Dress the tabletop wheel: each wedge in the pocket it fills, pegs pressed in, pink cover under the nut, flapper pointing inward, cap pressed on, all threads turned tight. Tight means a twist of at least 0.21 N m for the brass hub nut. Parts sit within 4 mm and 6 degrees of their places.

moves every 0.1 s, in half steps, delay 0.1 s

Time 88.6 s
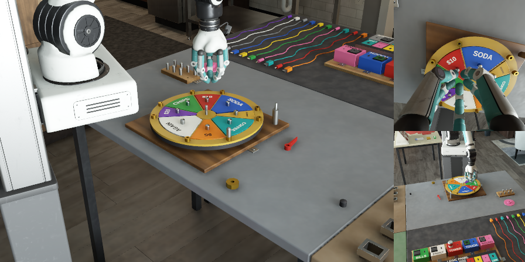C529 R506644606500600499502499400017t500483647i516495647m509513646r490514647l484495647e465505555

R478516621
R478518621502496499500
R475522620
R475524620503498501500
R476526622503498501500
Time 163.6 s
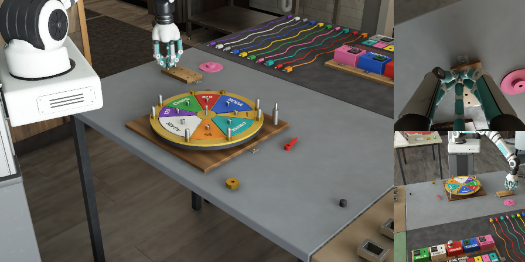C529 R470665679500600499589500455013t500486647i513496647m509512647r491512646l486496647e440549597

Rt500505500i494502499m497496500r503497500l505501500
Rt500502500i499500500m497496500r503496501l501500500
Rt500502498i496501498m498497498r502498498l504501498
Rt500506496i490503494m495492494r505493495l510503494
Rt500511493i485505490m492488490r508489490l515505490
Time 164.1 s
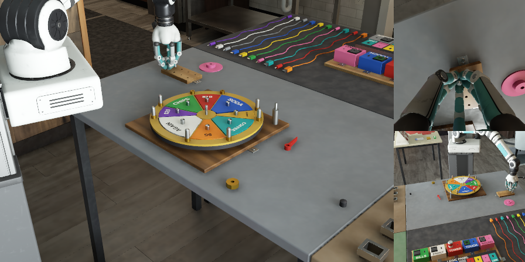C529 R470666679500600499589500455008t500488647i511496647m507510647r492510647l488496647e440550597

R498496496t500512493i484505489m491488490r509488490l516505490
R501482493t500511494i485505490
R505466488r508489492l515505491
R521460470
R536462446
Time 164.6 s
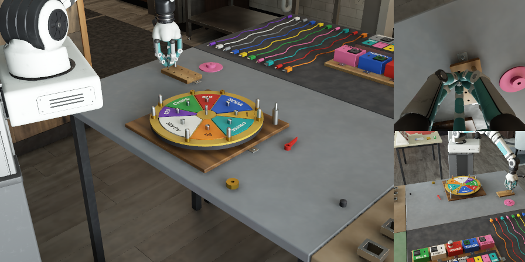C529 R472661676500600500589500455007t500489646i510497646m506509646r493510646l489496646e441544595

R551468423
R564472408
R569478401
R568482399
R566488400
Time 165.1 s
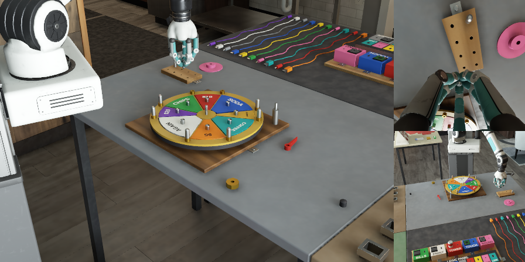C529 R489654653500600500589500455007t500489646i510497646m506509646r493510646l489496646e449528582

R567490402
R569492401
R568494399
R568496399
R567498402
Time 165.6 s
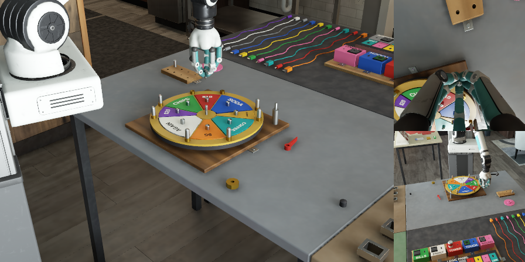C529 R508653626500600500589500455007t500489646i510497646m506509646r493510646l489496646e458520569

R556498419
R538500441
R520500468
hold
hold
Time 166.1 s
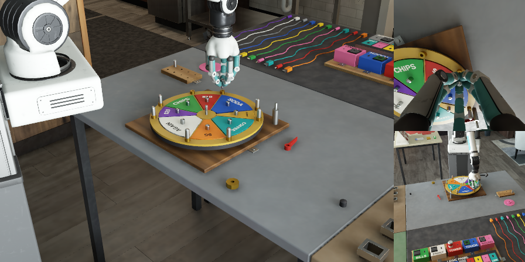C529 R517653612500600500589500455007t500489646i510497646m506509646r493510646l489496646e463519563

hold
R499502498i485503491m492488492r508488491l515505490
R499508498t500514491i480505486m489484487r511483486l521507485
R499514498t500515490i478506485m488483486r512482485l522508484
R499516498m488482486
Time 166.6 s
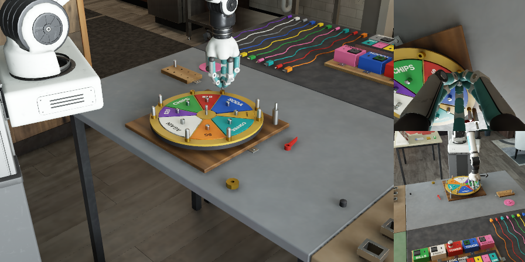C529 R517655613500600500589500455006t500489646i510497646m506509646r493509645l489497646e463520564

R499520498
R498528496
R498526496
Ri478507484m487482485r512483486l521507485
hold
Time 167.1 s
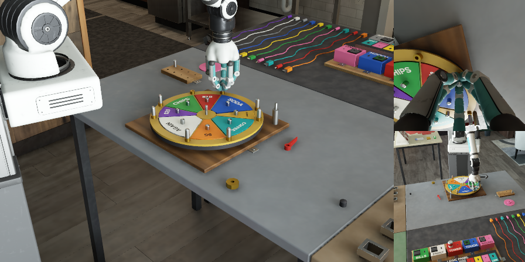C529 R517657613500600500589499455006t500490646i509497646m506509645r493509645l489497646e464522565

hold
R498508496t500508496i489504494m493491494r507491494l512504494
R498502496t500499500i500500501m500499500r500499500l501500500
R498500496i500499500m501500500r500501500l499500500
R498498496i500500499m501500499
R498496496t500500499i500500499m500500499r500500499l500500499
R498492496t500499499i501500499m500501499r500500499l500500499
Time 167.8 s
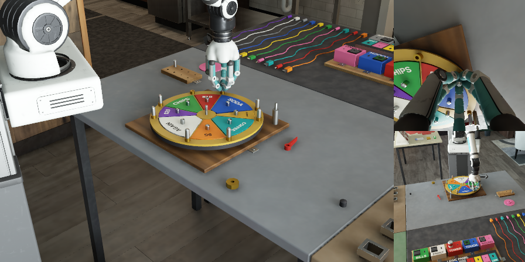C529 R517657613500600499589500455010t500487646i511496647m507510646r492511646l487496646e464521565

R499480498t500498499i502499499m501502499r499502499l498499499
R499468498t500498499i502499499r498502499
R496462502t500499500m501501500
R493462508t500499501i503499501m501501501r499501501
R482468531t500499501m501501501l499500501
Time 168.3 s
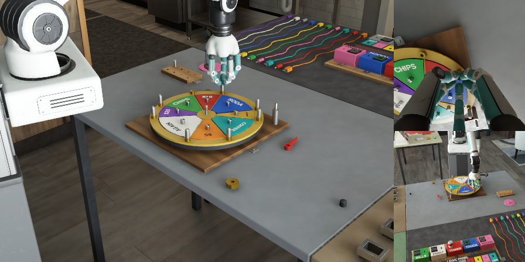C529 R516650613500600500589500455014t500485645i514495645m508512645r490513645l485495645e461517563

R466476557t500498501m501501501r500500502
R452484582m501501501
R443490596r500500501
R439500602i501500500
R440504604
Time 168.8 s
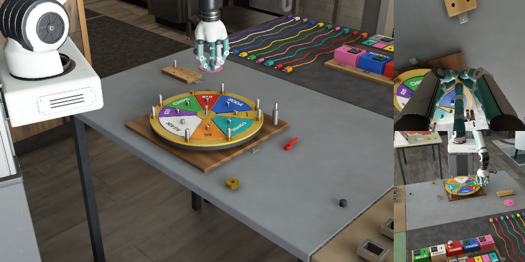C529 R505646633500600499589499455017t500483646i515495646m509513646r490513647l484495646e454520573

R440510604
R440516604
R440520604
R440522604
R440526604
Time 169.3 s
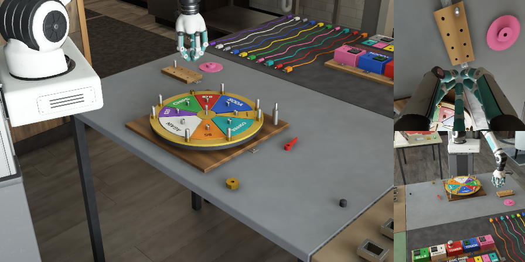C529 R489650663500600499589499455017t500483646i516495646m509513647r490513647l484495646e448536588

R441530601
R451532580
R465532555
R483532529
R495530507t500501500i499500500m499499500r502498500l501500500
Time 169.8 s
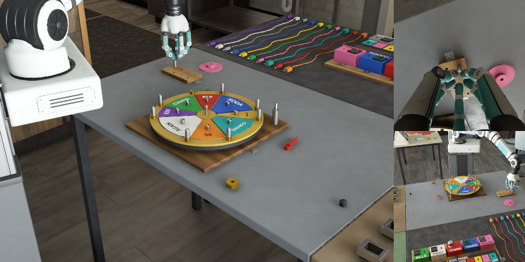C529 R477659685500600499589499455017t500483646i516495646m509513647r490513647l484495646e443557598

R501526497t500505500i496501500m497496500r504496500l504501500
R500522496
R501512497t500505500i495501500m497496500r504495500l505501500
Rt500501500i495502500m497495500r504495500l505501500
Rt500499500i495502500m500499500r501499499l505502500
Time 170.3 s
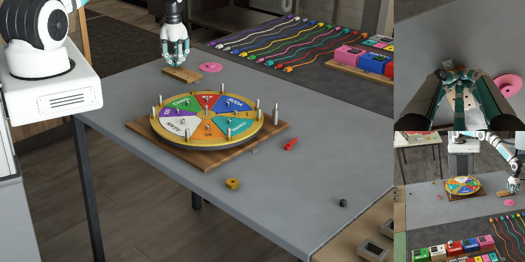C529 R477666686500600499589500455009t500487647i513496647m507511647r493510648l487496647e443561599

R498498496t500503499i497501498m498496498r503495497l503501498
Rt500508496i492503494m494492494r506491493l509503494
Rt500511494i487504490m491488490r510486490l513505490
R498494496t500508495i489504493m493490492r508489492l511504493
R501480493m493491493
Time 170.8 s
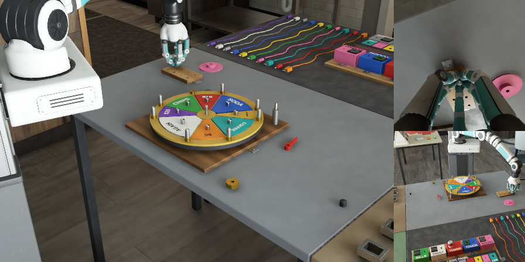C529 R477665685500600499589500455006t500488646i511496646m507509646r494509647l489496646e443561598

R502466486l510503494
R506464463
R513466440
R520468414
R522472397
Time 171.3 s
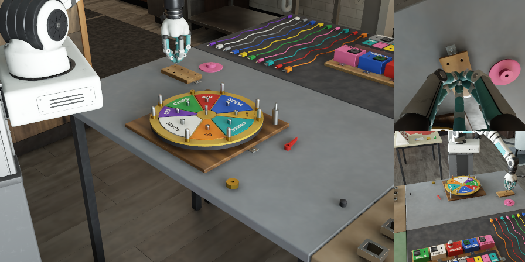C529 R479657673500600500589500455007t500488646i511496646m507509646r494509647l489496646e444542593

R523476390
R522480391t500510495i488504493m492489492r509488491l512504493
R522484393t500511494i487504492m491488491r510487490l513505492
R524488392i486504492m491487491r511486490
R524490392t500509495i488504493m492489492r509488491l511504493
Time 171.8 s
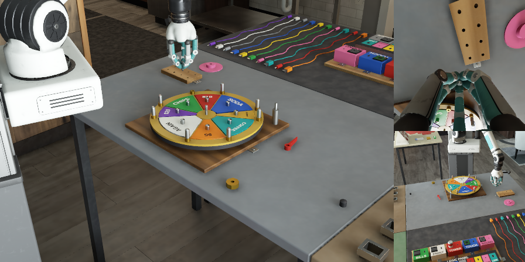C529 R486653644500600500589500455006t500488646i511496646m507509646r494509647l489496646e447522578

R524492392i490503494m493490493r508489492l510504494
R523496390i488504493m492489492r509488491l511504493
R523500394t500508496i491503495m494491494r508489493l509503495
R518500415r508489492
R512502438
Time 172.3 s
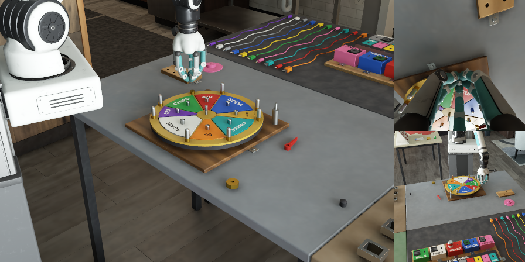C529 R492652617500600500589500455007t500488647i511496646m507509646r494509647l489496646e451512566

R506502468
R501500488
hold
hold
R501502497t500510495i489504494m492490493r509488491l511504494
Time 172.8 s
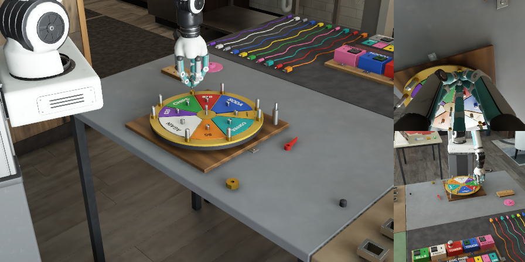C529 R493653613500600500589500455006t500488647i511496646m507509646r494509647l489496646e451511564

R501508497t500512492i486505491m490487490r511485488l514505491
R501514497t500513492i485505491
R499516498m490486490
R498520496
R498526496t500514492i484505490m489484488r513483486l515506490
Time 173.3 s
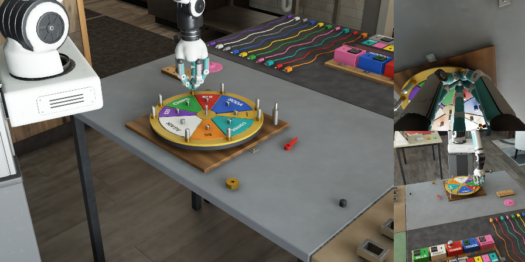C529 R493656613500600500589500455006t500489646i511496646m507509646r494509647l490497646e453513565

R498526496t500515490i481506487m488483486r514481484l517506488
Rt500516490i478507485m486481484r514480483l521507485
hold
Ri479507485
R498514496t500512493i484505489m489486489r511485488l516505489
R498508496t500504498i494502497m496495497r504495497l506502497
R498500496t500499500i501500500m501500500r500501500l499500500
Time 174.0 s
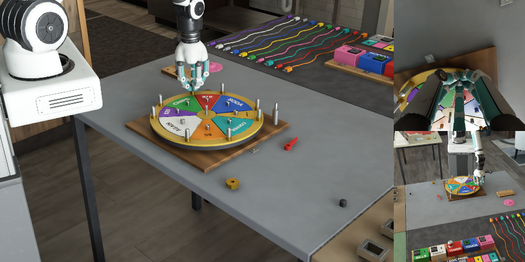C529 R493657613500600500589499455006t500489646i511496646m506509646r494509647l489496646e453513566

R498498496
R498496496t500499500m500500499r500500499
R498494496i500500499m500500499r500500499l500500499
R498490496t500497499i502499499m501502499r498502499l498499499
R499478498i502499499m501502499l497499499
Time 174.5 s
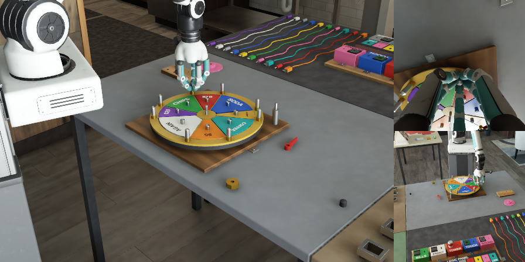C529 R493656613500600500589500455011t500486646i513496646m508511646r493511646l487496646e453513565

R500464500500498500500t500499500i501500500m500501500r499501500l499500500
R501458511500492500500t500497500i504499500m503504500r497504500l496499500
R503462528500484500500t500493501i507498501m505506501r495507501l493498501
R509476558500472500500t500489501i510497501m506509501r493509501l490497501
R512492583500460500500t500489501i511496501m507509501r493509501l489496501
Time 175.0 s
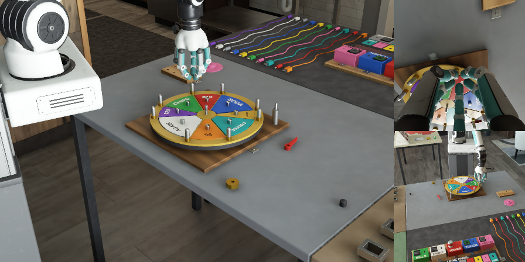C529 R494647620500600500594500466026t500478646i520494646m512517646r488517647l481494646e450511565

R515508598500452500500
R515518602500448500500m503504500r497504500
R513528603503446501500
R514532605503446501500i501500500
R514534605502448499500
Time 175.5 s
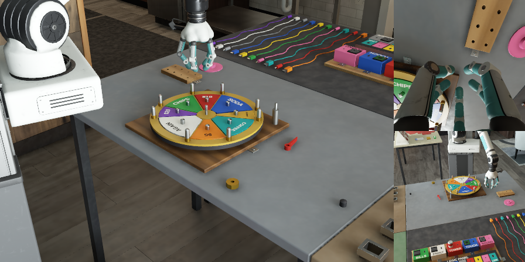C529 R499653648500600499599501514041t500471647i527491646m517523647r483523647l473491646e454529580

R514534600502450499500
R512530581502458499500
R508524556502470499500
R505510529502484499500
hold
